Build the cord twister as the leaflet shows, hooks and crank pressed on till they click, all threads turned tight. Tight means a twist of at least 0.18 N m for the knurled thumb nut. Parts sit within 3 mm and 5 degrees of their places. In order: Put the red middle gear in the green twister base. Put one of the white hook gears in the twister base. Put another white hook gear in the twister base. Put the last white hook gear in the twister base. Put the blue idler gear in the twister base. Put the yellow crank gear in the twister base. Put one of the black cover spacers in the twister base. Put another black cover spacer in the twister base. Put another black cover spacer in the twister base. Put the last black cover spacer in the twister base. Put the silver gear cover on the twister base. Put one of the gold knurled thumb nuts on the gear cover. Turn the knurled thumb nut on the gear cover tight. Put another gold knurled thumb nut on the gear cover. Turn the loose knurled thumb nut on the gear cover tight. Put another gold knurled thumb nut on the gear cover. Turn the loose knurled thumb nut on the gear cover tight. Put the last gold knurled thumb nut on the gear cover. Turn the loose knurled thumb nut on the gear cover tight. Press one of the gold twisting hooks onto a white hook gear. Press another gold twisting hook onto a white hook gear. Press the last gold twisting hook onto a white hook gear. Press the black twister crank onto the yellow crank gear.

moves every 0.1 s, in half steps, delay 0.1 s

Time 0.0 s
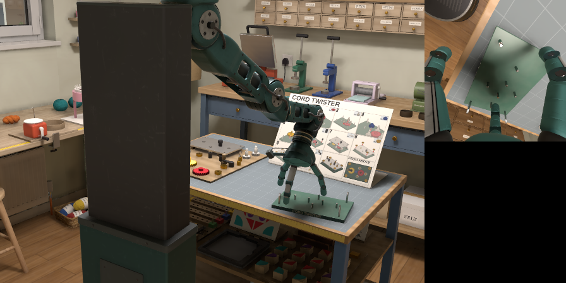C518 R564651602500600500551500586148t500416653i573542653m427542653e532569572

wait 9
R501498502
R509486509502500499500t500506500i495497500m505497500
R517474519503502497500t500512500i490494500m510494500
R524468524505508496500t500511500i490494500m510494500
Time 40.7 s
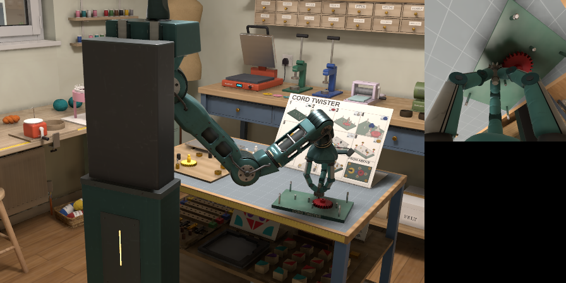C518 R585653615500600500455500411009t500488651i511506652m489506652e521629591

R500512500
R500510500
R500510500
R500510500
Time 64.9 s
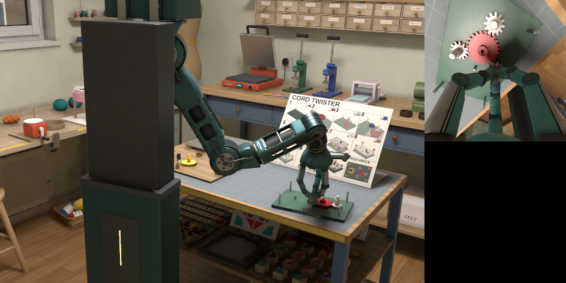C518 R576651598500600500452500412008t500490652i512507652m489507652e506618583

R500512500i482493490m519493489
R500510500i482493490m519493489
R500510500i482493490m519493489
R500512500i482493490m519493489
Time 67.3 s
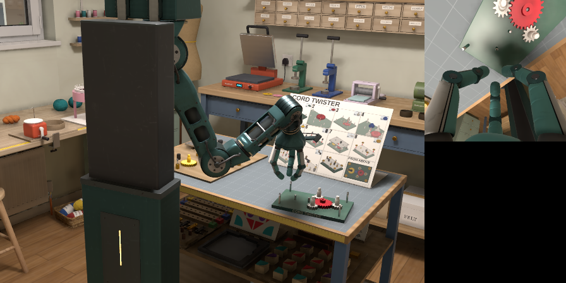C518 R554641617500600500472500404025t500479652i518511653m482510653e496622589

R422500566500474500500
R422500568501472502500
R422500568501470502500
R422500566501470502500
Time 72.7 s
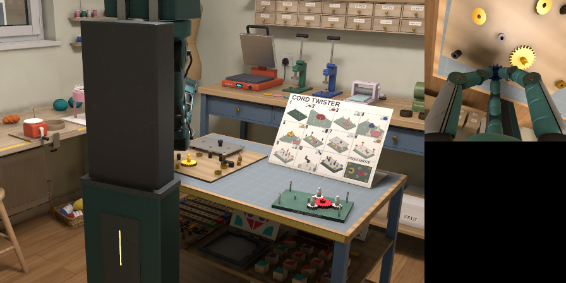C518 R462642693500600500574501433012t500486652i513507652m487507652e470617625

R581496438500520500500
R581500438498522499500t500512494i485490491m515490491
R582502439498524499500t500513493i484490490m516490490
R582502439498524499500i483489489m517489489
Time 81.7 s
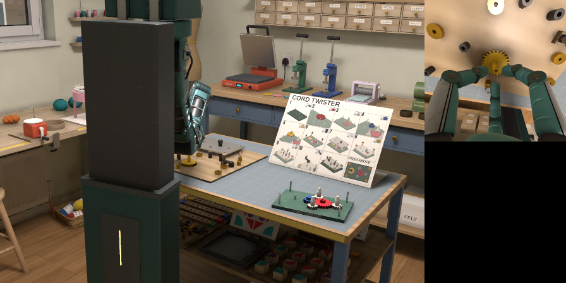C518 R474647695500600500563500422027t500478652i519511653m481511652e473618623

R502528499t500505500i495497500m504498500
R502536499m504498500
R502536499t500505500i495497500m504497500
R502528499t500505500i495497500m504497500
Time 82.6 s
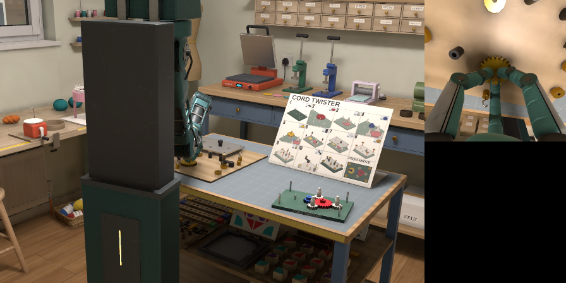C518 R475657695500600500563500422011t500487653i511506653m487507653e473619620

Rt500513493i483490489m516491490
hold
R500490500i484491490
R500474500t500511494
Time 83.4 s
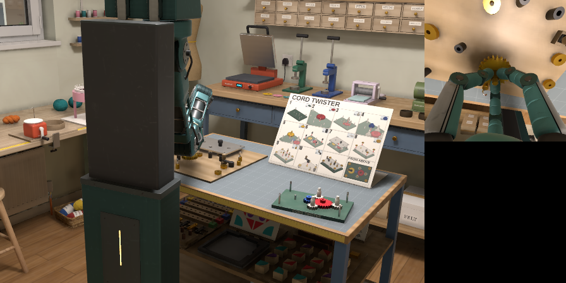C518 R477645693500600501561500421008t500488652i510506652m488507652e475618622

R572480434498524501500
R575492429498526501500
R575498431500528500500
R575500431500528500500
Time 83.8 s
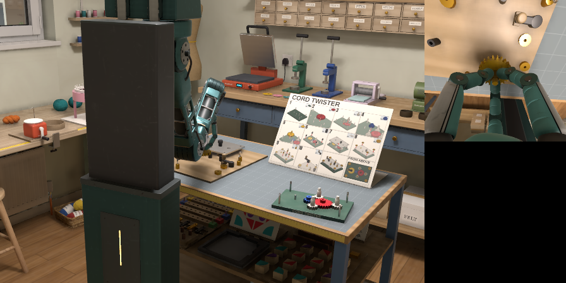C518 R492641679500600501546501411008t500488652i510506652m488507652e479622612

R577500430498530501500
R577500430498532499500
R575500431498532499500
R575500431499534498500
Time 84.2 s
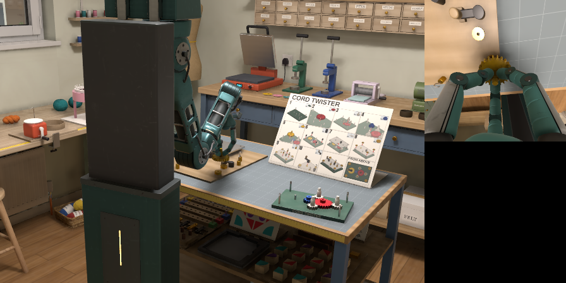C518 R509641664500600500524501403008t500488652i510506652m488507652e482624604

R576500433500534500500
R576502433498534501500
R575502431498534499500
R575500431499534498500
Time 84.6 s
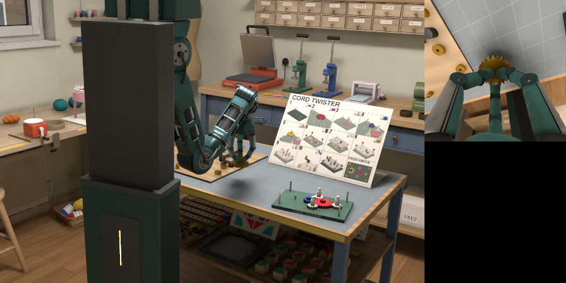C518 R526641649499600500498500400008t500488652i510506652m488507652e486624598

R575498431499534498500
R577500430498534499500
R577500430498532499500
R576500433500530500500
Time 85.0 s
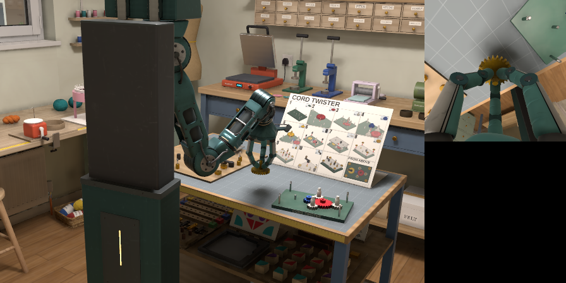C518 R543641634499600500472500404008t500488652i510506652m488507652e492623594

R576502433500530500500
R575506431499530498500
R565516438498526499500
R552528453498518499500
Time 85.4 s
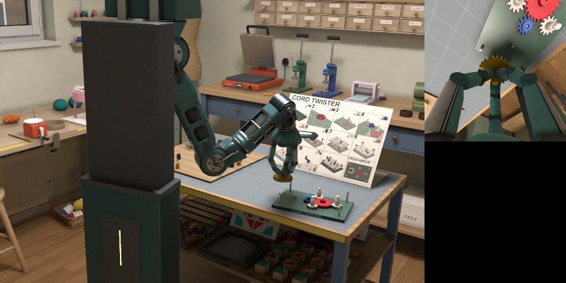C518 R560643619499600501451500413008t500488652i510506652m488507652e499621590

R533534471499510498500
R513532488
R501522498499502498500
R498510501
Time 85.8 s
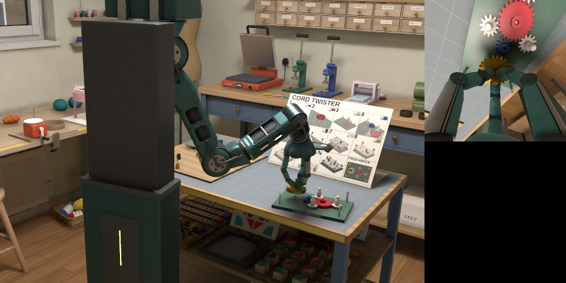C518 R566649613500600500445500416008t500488652i510506652m488507652e499621588

hold
hold
hold
R498502501500498500500
R498506501
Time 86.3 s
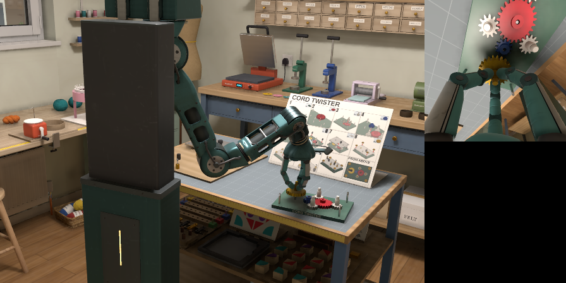C518 R566650614500600500445500417008t500488652i510506652m488507652e498622588

R500508500
R500510500
R500510500
R500510500
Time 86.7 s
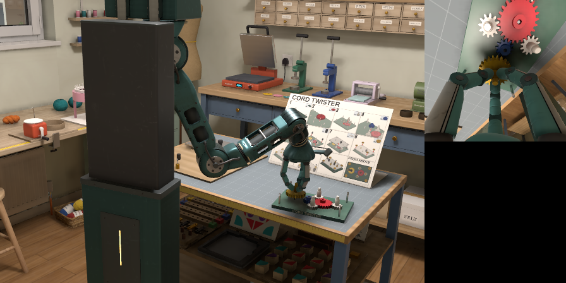C518 R566652614500600500445500416008t500488652i510506652m488507652e497622588

R500512500
R498512501
R498510501
R500510500
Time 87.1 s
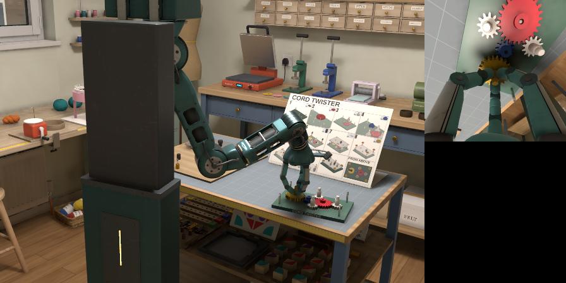C518 R566655614500600500445500416008t500488652i510506652m488507652e496622588

R500508500
R500504500
hold
hold
Rt500506497i491496495m508495495
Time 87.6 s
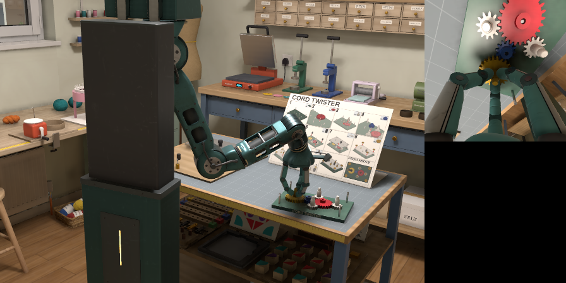C518 R566656614500600500445500416010t500487652i511506653m487507652e496622588

Rt500501500i499500500m501500500
Rt500499500i501500500m499500500
Rt500498500i501501500m499501500
Rt500498500i502501500m498501500
Rt500497500m498501500
Rt500493500i507504500m494503500
Rm496502500
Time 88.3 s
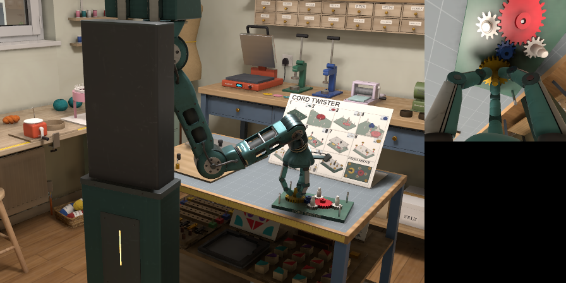C518 R566656614500600500445500416018t500483652i514508653m484509652e496622588

hold
hold
R500490500
R500472500
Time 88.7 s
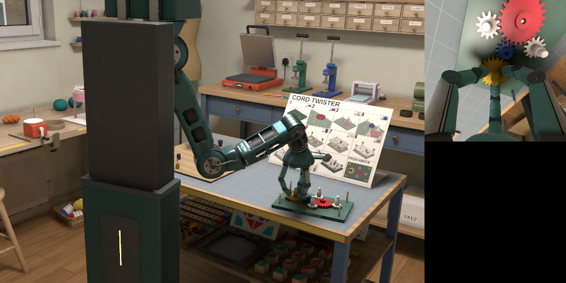C518 R566655614500600500445500416026t500479652i519511653m482511652e496622588

R492452507500496500500
R473438521500492500500
R450444536500486500500
R430462551500480500500
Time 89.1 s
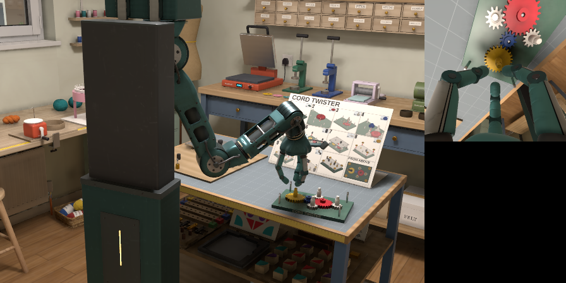C518 R560644618501600500451500413026t500479652i519511653m482511652e497622590

R416482561501474502500
R411494565501470502500
R410498563501470502500
R412500562501468502500
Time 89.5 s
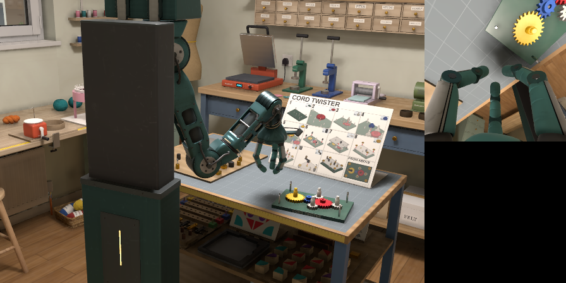C518 R541641631500600500470500405026t500479652i519511653m482511652e488625593

R414500562500466500500
R414500562500466500500
R413500564501466502500
R413502564501464502500
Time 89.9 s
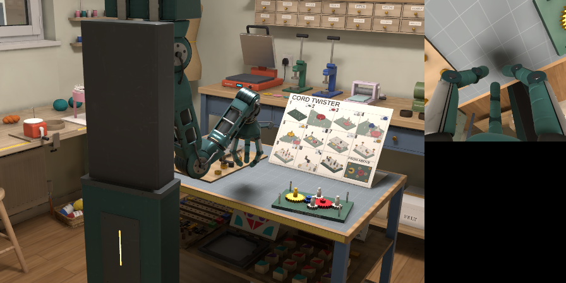C518 R521641645501600500496500400026t500479652i519511653m482511652e481626596

R412500562501462502500
R412500562501464502500
R415500564501464502500
R415500564502464501500
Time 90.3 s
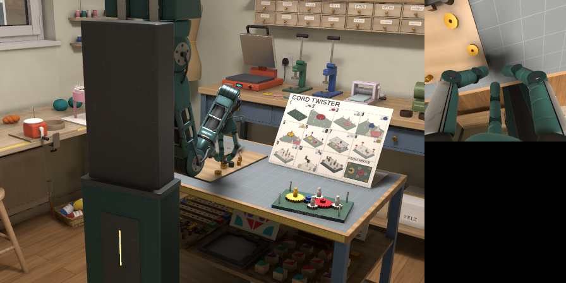C518 R502641658501600499524499403027t500479652i519511653m482511652e477626600

R413500564502466501500
R413500564501466502500
R413498564501468502500
R412500562501470502500
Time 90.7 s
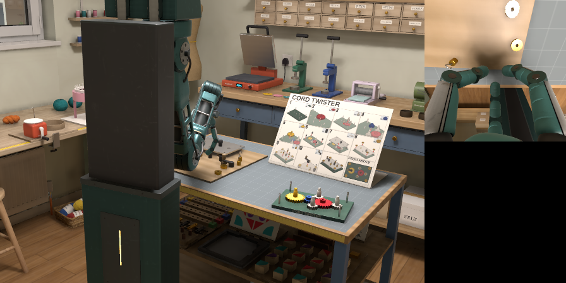C518 R482641672501600499548499412027t500479652i519511653m482511652e474624608

R412500562501472502500
R413500564502472501500
R413498564502474501500
R414498562501476502500
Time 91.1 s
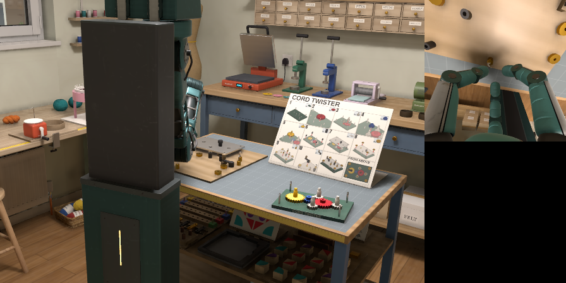C518 R463641686500600500566499425027t500479652i519511653m482511652e469620619

R412500562501478502500
R412504562502480501500
R420510560502482499500
R430516553500484500500
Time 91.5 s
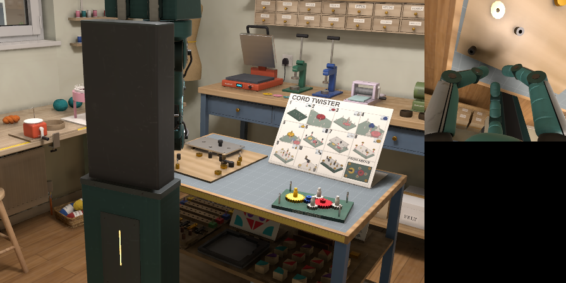C518 R444642699501600500577499436027t500479652i519511653m482511652e461614630

R448522537501490502500
R471526521502494501500
R490520509
R499510502
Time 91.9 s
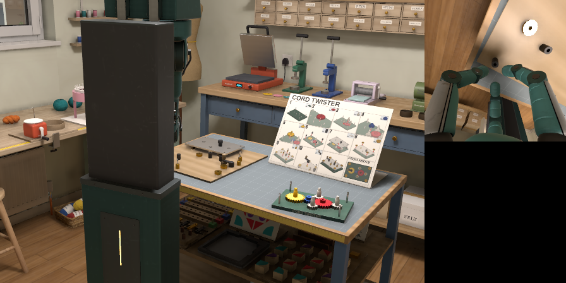C518 R436647705501600500580499441027t500479652i519511653m482511652e458612633

hold
hold
hold
R502516501t500504500i495497500m504498500
R502534501
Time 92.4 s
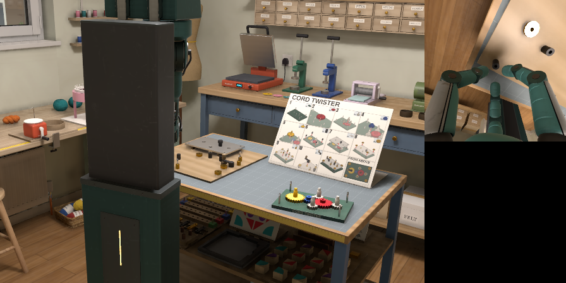C518 R436648705500600500580500440026t500479652i519511653m482511652e458612633

R502544499t500504500m504498500
R502544499t500504500i495497499m504497500
R500534500t500504501i495497500m504497500
R500520500t500504500i495497500m505497500
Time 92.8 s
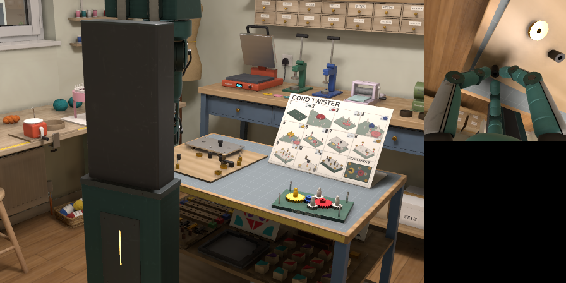C518 R436657705500600500580500440015t500484652i513507653m486508653e459613631

R500510500t500501500i499499499m502499499
Rt500505497i493496495m508495495
Rt500509495i487493491m514492491
Rt500512493i484491490m517490489
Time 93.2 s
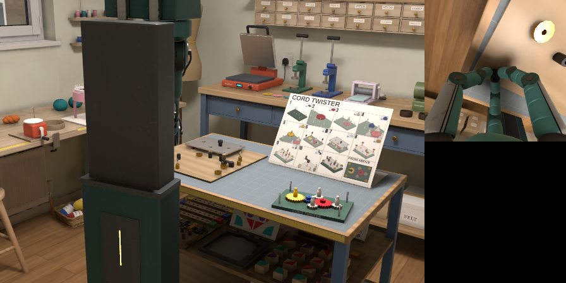C518 R436659705500600500580500440011t500486652i511507652m488507652e459614630

R500498500t500508496i489494494m513493493
R500482500t500507497m512493494
R502462499
R509438495500502500500m512493493
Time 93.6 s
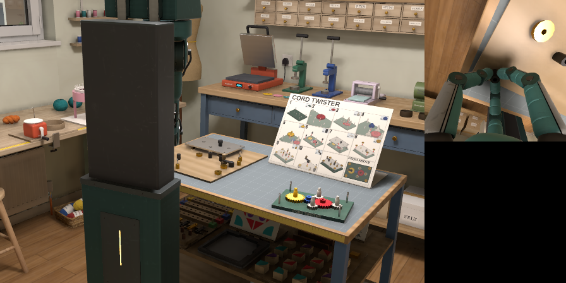C518 R436656705500600500580500440010t500487652i511506652m488507652e459613631

R521426487500504500500
R548438473500510500500t500508496m513493492
R575462458498516501500t500509495i488493493m514492491
R589482448498520501500t500510495i486493492m516491491
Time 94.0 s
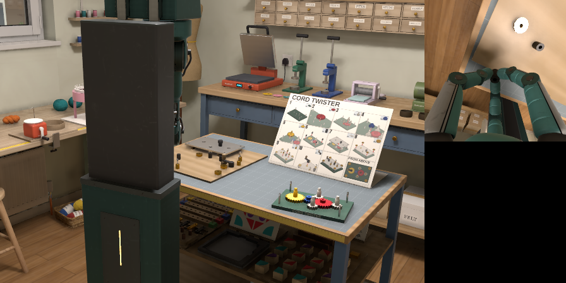C518 R442644702500600501578500437010t500487652i511506652m488507652e461614631

R591492447498522501500t500511494i485492491m517490490
R591498449500522500500i485492491
R591500449499524498500i485492492
R591502447498526499500
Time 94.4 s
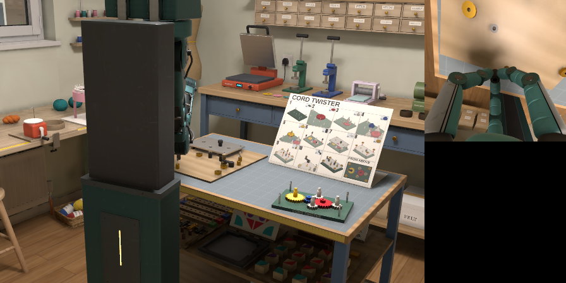C518 R464641690499600501565501424010t500487651i511506651m488507652e470620620

R589502450498526501500
R591500449500528500500
R591500449499528498500
R591500447498530499500t500510495i485493491
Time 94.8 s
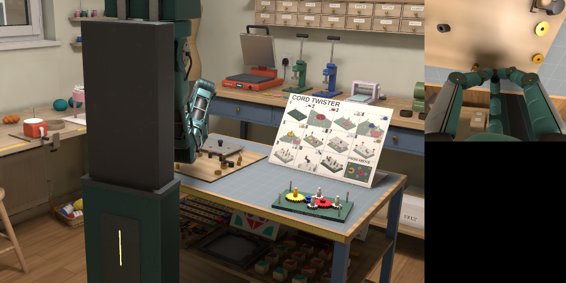C518 R484641678499600501548501412010t500487651i510506652m488507652e476623611

R591500447498530499500
R591502449499532498500t500509496i487494492m515491491
R589502450499532498500t500510495i485493491m517490490
R589500450499532498500t500508496i488495493m515492491
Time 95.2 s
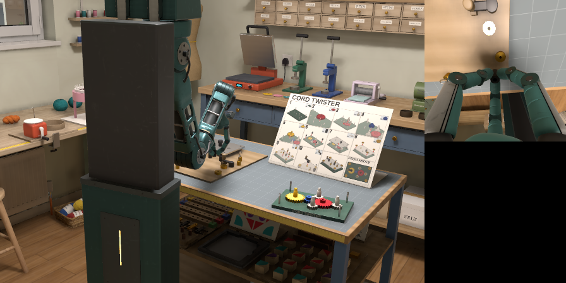C518 R502641668499600501529501404010t500487651i510506652m488507652e480624607

R591500447498532501500t500506497i490496495m512493493
R591500447498532501500i490496495
R591500449499530498500t500507496i489496494m513493492
R591500449499530498500i490496494m512493493
